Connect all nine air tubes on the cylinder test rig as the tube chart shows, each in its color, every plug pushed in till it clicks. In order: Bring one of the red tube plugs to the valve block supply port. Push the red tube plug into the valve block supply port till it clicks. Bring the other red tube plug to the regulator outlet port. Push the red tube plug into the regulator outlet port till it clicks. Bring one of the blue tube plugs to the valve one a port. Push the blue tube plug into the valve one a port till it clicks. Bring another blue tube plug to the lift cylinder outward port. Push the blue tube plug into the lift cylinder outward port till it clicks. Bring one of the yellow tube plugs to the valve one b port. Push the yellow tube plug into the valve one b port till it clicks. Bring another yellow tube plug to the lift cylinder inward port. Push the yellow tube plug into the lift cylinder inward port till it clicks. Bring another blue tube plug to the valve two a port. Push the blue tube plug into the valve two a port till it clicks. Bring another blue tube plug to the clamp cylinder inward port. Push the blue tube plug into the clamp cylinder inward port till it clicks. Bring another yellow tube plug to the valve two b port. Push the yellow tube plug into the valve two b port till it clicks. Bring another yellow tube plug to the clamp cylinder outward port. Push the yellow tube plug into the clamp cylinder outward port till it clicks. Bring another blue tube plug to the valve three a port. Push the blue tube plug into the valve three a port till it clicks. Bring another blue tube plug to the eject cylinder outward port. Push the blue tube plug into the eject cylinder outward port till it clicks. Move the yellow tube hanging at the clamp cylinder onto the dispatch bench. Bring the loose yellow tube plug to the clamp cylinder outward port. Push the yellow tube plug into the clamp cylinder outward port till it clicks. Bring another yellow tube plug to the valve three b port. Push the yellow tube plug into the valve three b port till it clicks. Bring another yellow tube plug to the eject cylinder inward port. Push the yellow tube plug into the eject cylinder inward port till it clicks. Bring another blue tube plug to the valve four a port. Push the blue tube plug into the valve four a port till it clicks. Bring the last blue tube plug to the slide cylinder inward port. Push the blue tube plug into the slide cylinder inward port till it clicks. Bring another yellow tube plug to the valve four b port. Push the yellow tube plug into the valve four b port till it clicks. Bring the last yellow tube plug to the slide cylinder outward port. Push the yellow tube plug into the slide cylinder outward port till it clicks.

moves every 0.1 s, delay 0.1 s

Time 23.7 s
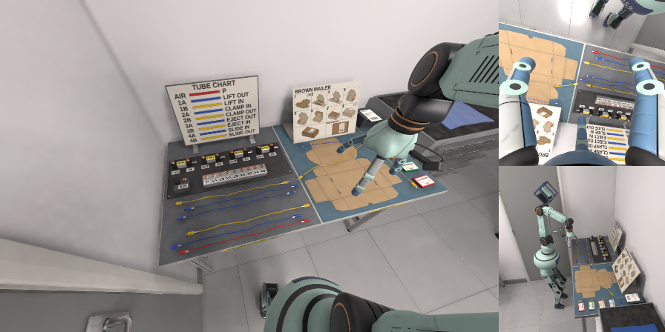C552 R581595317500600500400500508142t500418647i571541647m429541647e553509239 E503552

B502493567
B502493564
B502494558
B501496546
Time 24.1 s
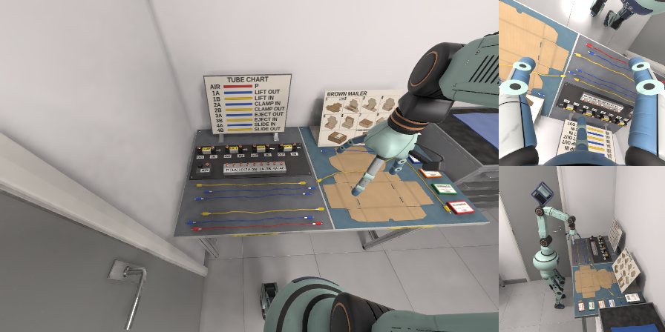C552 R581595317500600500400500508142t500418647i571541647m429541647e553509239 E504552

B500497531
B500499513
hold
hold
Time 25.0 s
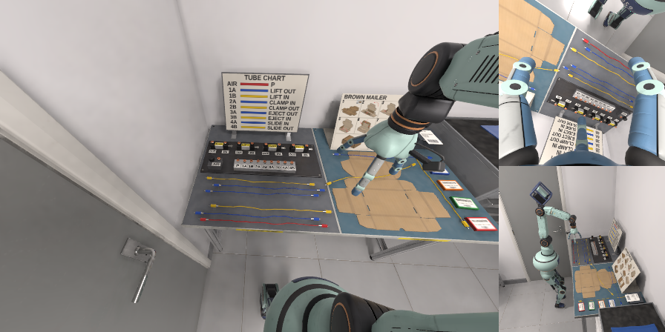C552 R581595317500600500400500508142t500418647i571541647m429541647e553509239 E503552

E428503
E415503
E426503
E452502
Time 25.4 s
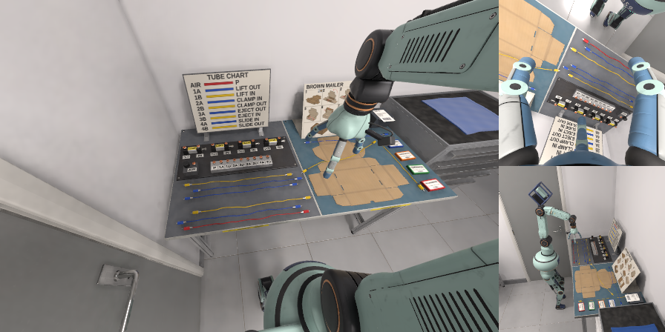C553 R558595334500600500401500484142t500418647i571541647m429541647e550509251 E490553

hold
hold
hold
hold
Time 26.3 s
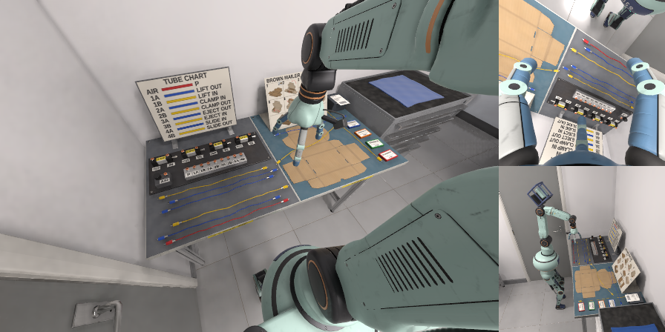C553 R540597342501600501405501468138t500423647i566538647m434538647e546509260 E480553

R496523497502500496500t500508499i491495499m509495499
R495526496502500494500t500506500i491495500m509495500
R495527496502500493500t500505500i491494500m509494500
R495528496503500493500t500506500i490494500m510494500
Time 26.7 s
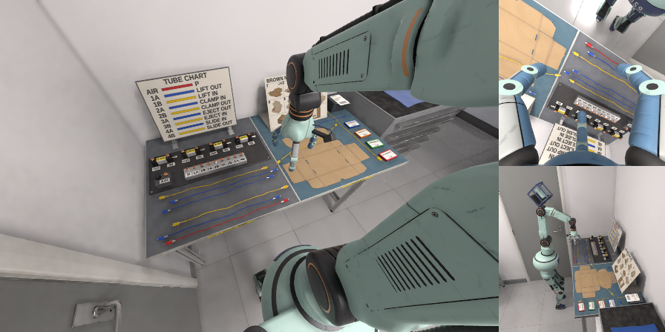C553 R538607341509600503406510468111t500435647i554531647m446531647e546509261 E480553

R495528496503500493500t500507500i490494500m510494500
R495528496503500493500t500508500i490494500m510494500
R495528496503499492500t500508500i490494500m510494500
R495528496503499492500t500508500i490494500m510494500
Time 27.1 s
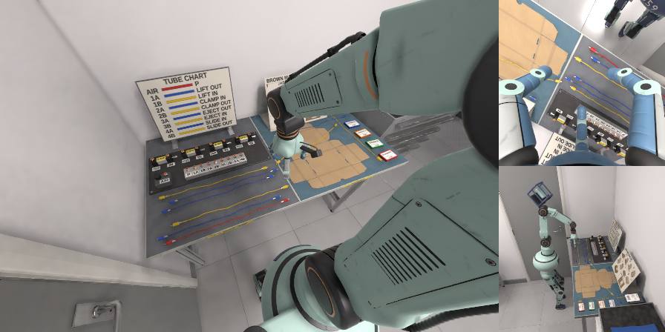C553 R537619339520598507408522468087t500443647i542524647m458524647e545510266 E480553

R495529496503500492500t500508500i489494500m511494500
R495528496504500492500t500508500i489494500m511494500
R495528496504500491500t500512500i489494500m511494500
R495528495504500490500t500512500i489494500m511494500
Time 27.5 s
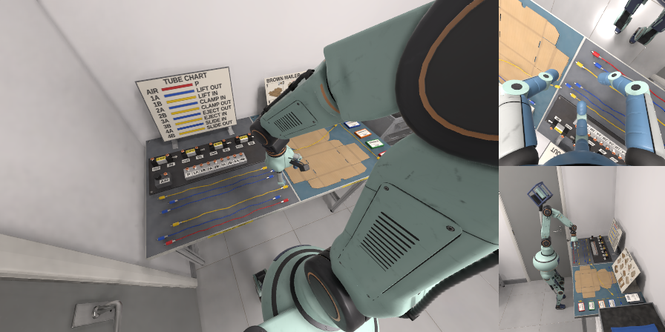C553 R535632338533594512412535469061t500454647i530517647m470517647e541511274 E480553

R496528496503500490500t500512500i493496500m507496500
R495529496504500491500t500512500i495497500m505497500
R495530496504500491500t500513500i496498500m504498500
R496529496504500490500t500503499i495497498m505497498
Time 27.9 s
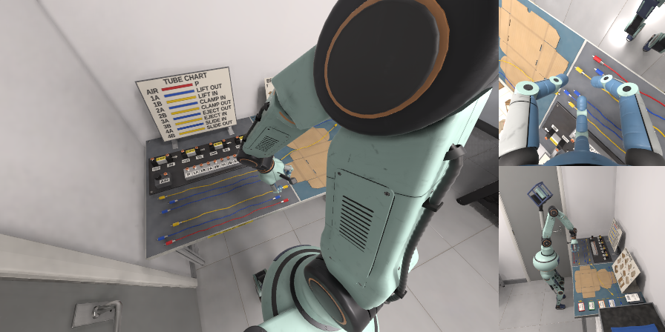C553 R533644336546587516418549471036t500470647i521512647m479512647e531516286 E480553

R496529496504500489500t500513495i482489491m518489491
R496528496504500489500t500505499i495497498m505497498
R496528496504499490500t500513496i488493494m512493494
R497526496504499490500t500498502i509506504m491506504
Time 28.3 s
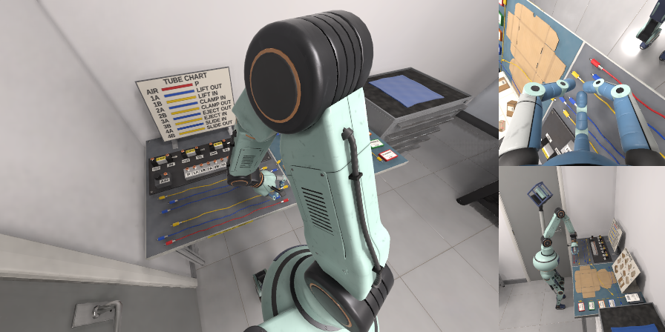C553 R532656335560577521427564474012t500481644i510505643m490505643e517526298 E480553

R498523497504500491500
R499516499503500493500t500495503
R501509500502500496500
R501505499501500498500
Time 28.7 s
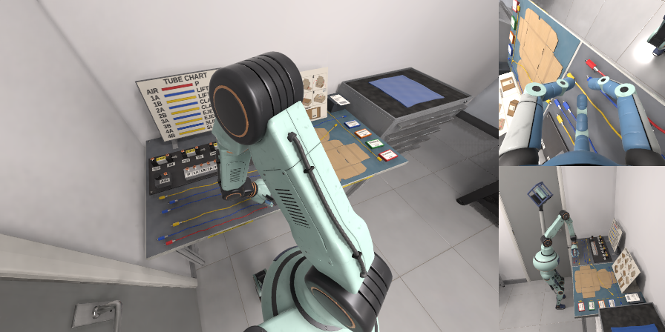C553 R532664334569568525436573477025t500479646i517510646m483510646e504537305 E480553

hold
R500500500
hold
hold
R499505494
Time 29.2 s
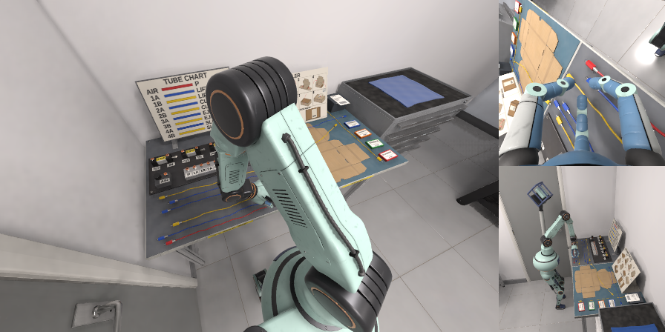C553 R532665334570567525437574478026t500479647i518511646m482511646e503539306 E480553

R498510488
R498514486
R500515487500499499500
R502514491
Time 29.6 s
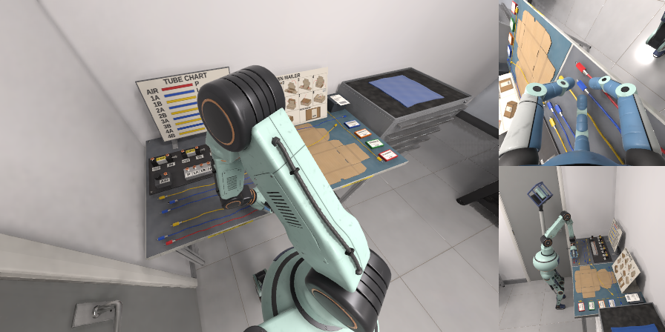C553 R531670330570567525437574478026t500479647i518511646m482511646e499542306 E480553

R503512496
R502510499
R502508500
R504504501
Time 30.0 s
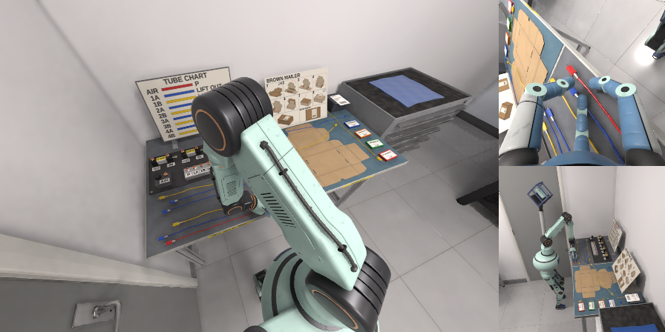C553 R532675328570566526438575477026t500479647i518511646m482511646e495547308 E480553

R507501503
R511500504m499500501
R515500506
R516500507m499499501
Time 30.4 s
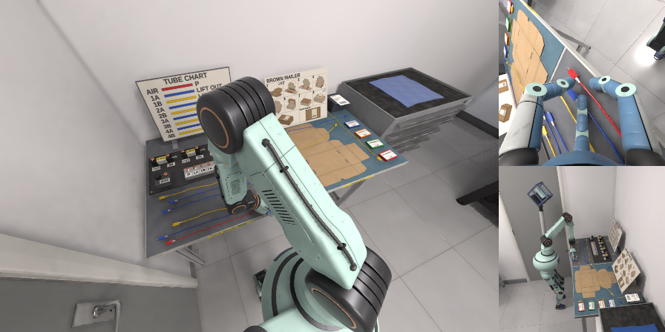C553 R536675329570567526438575477027t500479647i518511646m482511646e497547310 E480553

R516500507
R514500505
R511500504500500500500
R507500503
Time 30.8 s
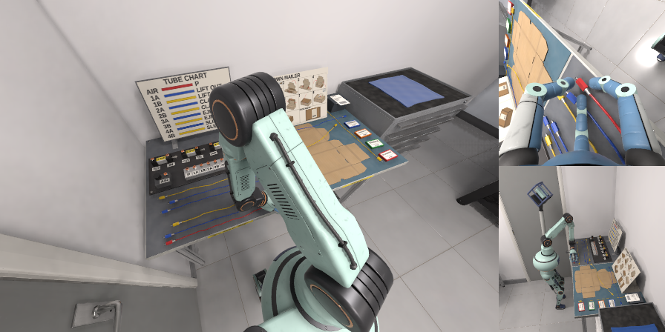C553 R542675331570567526437574477027t500479647i518511646m481510647e501547314 E480553

R504500502
R502502501m500500499
R501504500
hold
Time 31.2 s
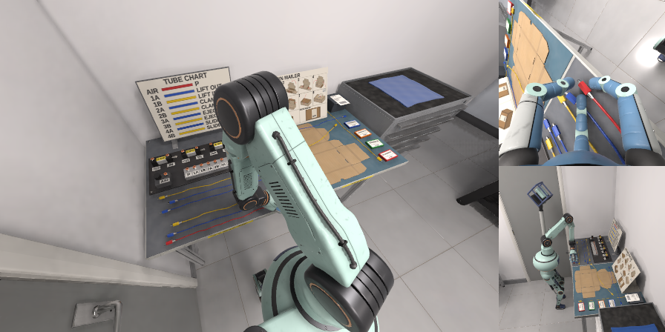C553 R543676332570567526437574477026t500479647i518510646m481510646e503547315 E480553

Ri501501501
Rm500502501
Ri502502502m500503501
Rt500506500i497499501m505500501
R500503500t500505499i497500499m504500499
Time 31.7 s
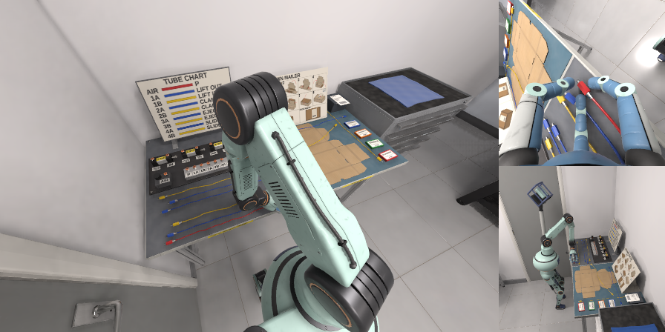C553 R543676332570567526437574477025t500479647i518509646m481509646e502548315 E480553

Rt500514494i483492491m518492491
Rt500524486i470484479m531485478
Rt500528481i466481470m536481469
R500501501t500520486i469485473m533485472
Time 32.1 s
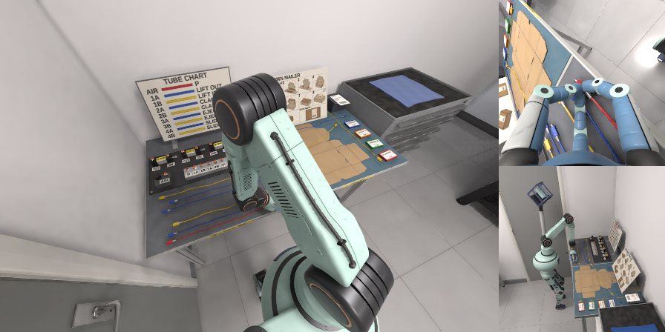C553 R543677332570567526437574477002t500494641i510503642m489502642e502548315 E480553

Ri468485472
Rm533485471
R500499500t500518487i467484471m533485470
R500497500m534485470
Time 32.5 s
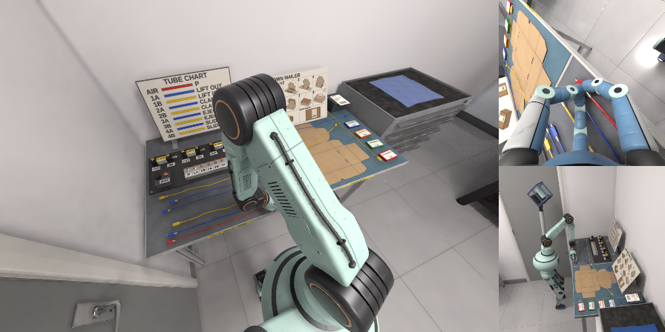C553 R543677332570567526437574477000t500496640i510503643m490502643e502549316 E480553

R500495500
R500490500
R500485500
R500484500
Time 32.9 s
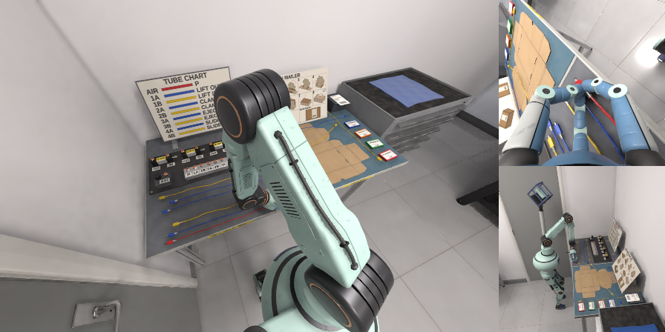C553 R543673332570567526437574477000t500496640i510502643m490502644e503546314 E480553

R500485500
R500491500
hold
hold
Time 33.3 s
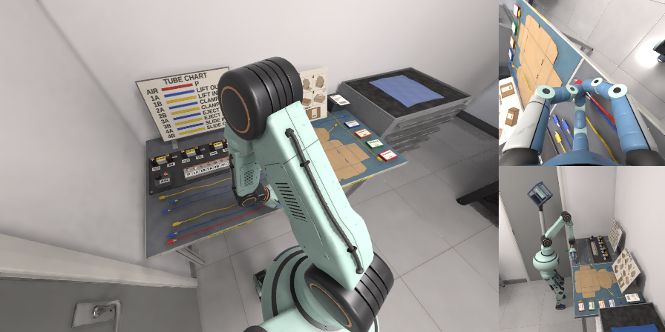C553 R543668332570567526437574477000t500496640i510502643m490502644e506540311 E480553

hold
R495487502499500502500
R488474505498500505500
R475469510496500511500
R461469515493501517500
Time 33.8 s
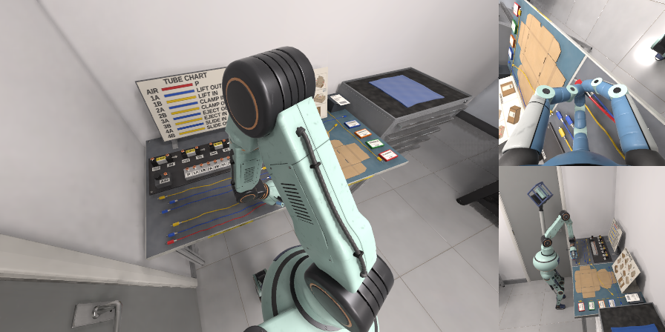C553 R541663333568569525435572476000t500496640i510502643m490502644e510535306 E480553

R451472519492501520500
R447478521491500521500
R444483522491500523500
R443486523491500524500
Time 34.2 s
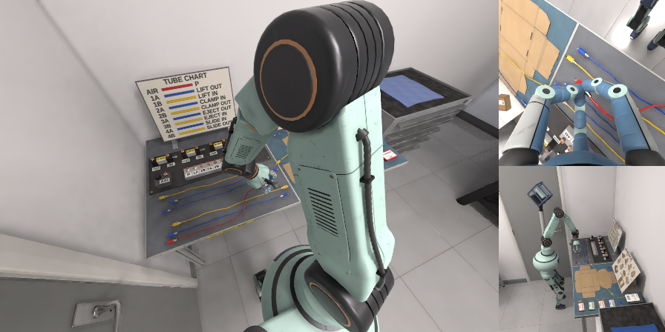C553 R521652341546588516418548470000t500496640i510502644m490502644e520523296 E480553

R443489523491500524500
R441492523490501525500
R441494523490501525500
R443496522491500525500
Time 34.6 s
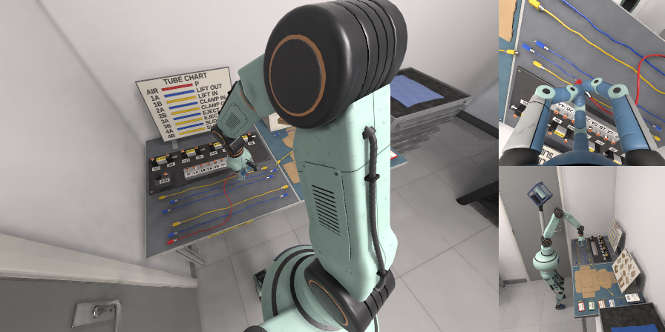C553 R495647350512599504407513467000t500496640i509502644m490502644e522524298 E480553

R442498522491500526500
R442501522491500526500
R442503522490501525500
R442505521490501525500
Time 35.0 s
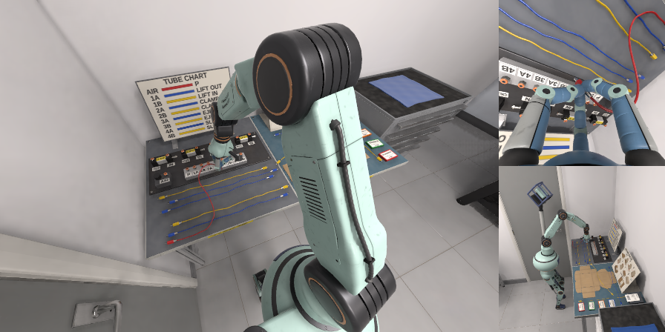C553 R468645360476597491409474467000t500497640i510502644m490502644e518531308 E480553

R441508521490501526500
R443511520491501525500
R448515518493501522500
R456519515495500516500
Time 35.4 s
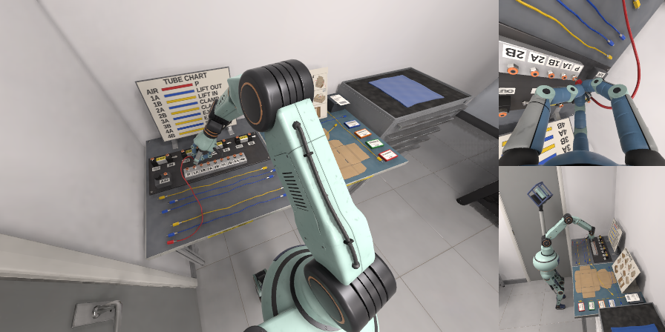C553 R443647369444580479424441474000t500497640i510502644m490502644e512547321 E480553

R473520509497500509500
R487520503
R496513500
R499506500
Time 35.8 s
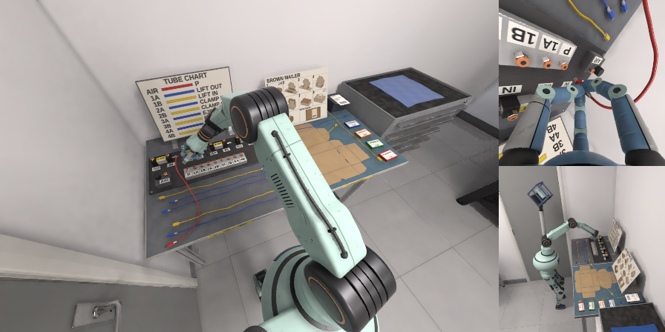C553 R429654374433570476434429476000t500497640i510502644m490502644e507561328 E480553

R500503500
hold
hold
hold
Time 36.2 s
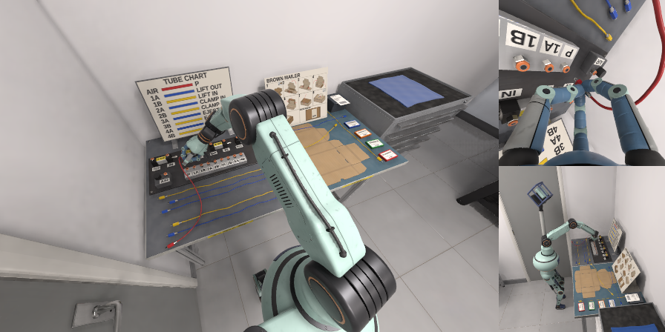C553 R429656374433570476434429477000t500497640i510502644m490502644e507562328 E480553

hold
hold
hold
R501505501
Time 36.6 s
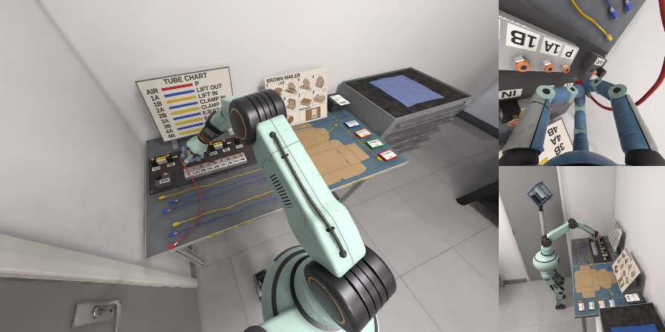C553 R429656374433570476434429477000t500497640i510502644m490502644e507562328 E480553

R502510501499501500500
R502511501
R501509500
R500508499
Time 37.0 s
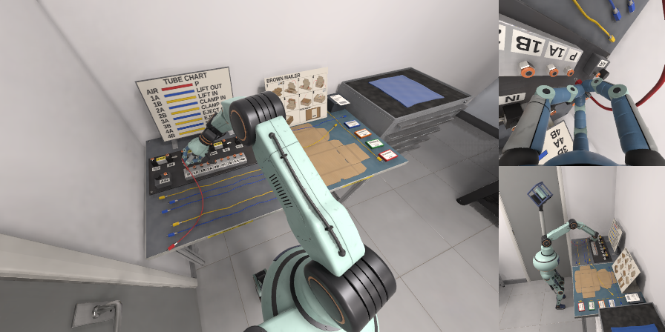C553 R430659374432570476434428478000t500497640i510502644m490502644e506564329 E480553

R500508499
R500507500
R500507500
R500506500500500499500
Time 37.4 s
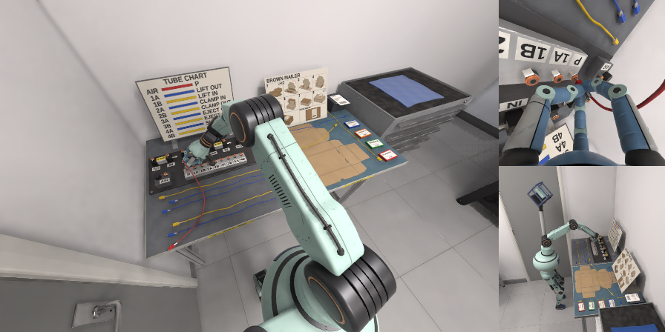C553 R430662374432570476434428478000t500497640i510502644m490502644e506566330 E480553

hold
hold
hold
Rt500518487i467483469m534484468
hold
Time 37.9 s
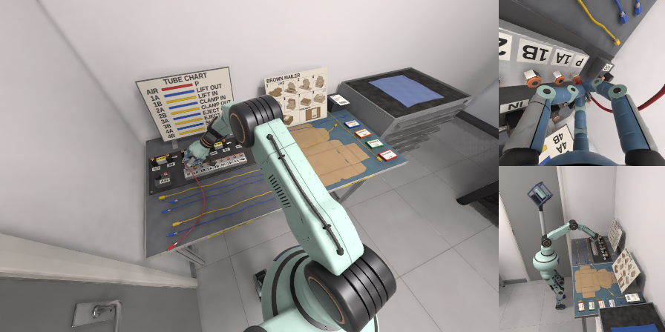C553 R430663374433570476434429478000t500497640i509503644m490502644e506566330 E480553

R500502500t500514490i470485474m530486474
R500500500t500501499i485494490m516494489
R499499499501500496500t500486505i503504500m498505500
R498499499504499490500t500482507i509508503m492509503
R497498499505499485500t500485505i510509503m490510503
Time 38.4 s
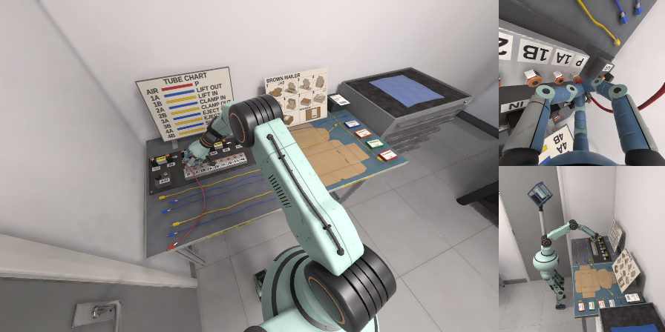C553 R430663374434572476432430477003t500494641i510503643m489502644e505565329 E480553

R496497499506500484500i509507503m492507503
R496497498506500485500i503502501m497502501
R496498498507500484500
R496498499507500484500i499499500m501499500
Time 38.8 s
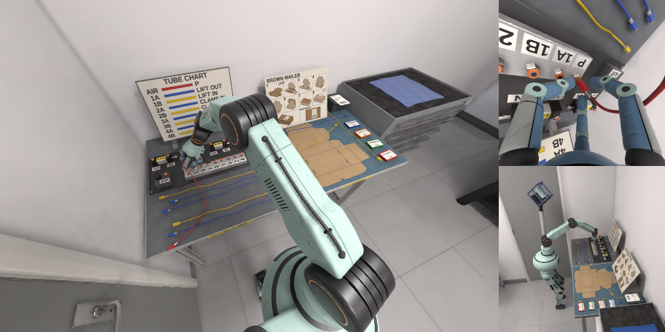C553 R429662374452586482419449472029t500479646i520512647m481512647e501562325 E480553

R495498499506500484500
R496499498505500485500
R496499498506500486500
R498499499505500489500
